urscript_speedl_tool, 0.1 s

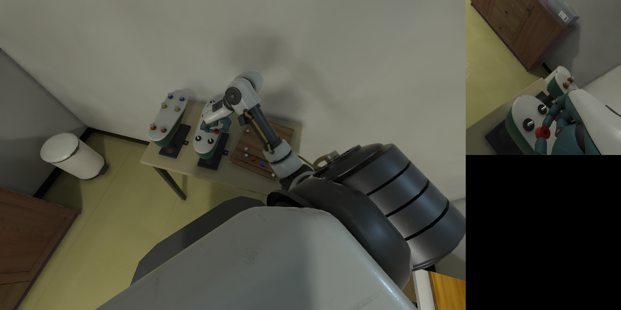R -61 559 401, -1 100 1, -100 0 -5, 7, tips 18 31 107, 18 61 108, 6 45 63, -10 42 56, -22 42 51. Base. Head -33 61. Camera 785, 0 88 48, 100 0 0

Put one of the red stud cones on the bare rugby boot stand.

speedl(in_tool([0.014, 0.064, 0.030, 0.04, 0.00, -0.11]), a=5)
rq_move(255)
set_thumb([0.000, 0.000, 0.000])
set_index([0.000, 0.000, 0.000])
set_middle([0.000, 0.000, 0.000])
set_ring([0.000, 0.000, 0.000])
set_little([0.000, 0.000, 0.000])
set_base([0.000, 0.000, 0.00])
set_head([0.00, 0.00])
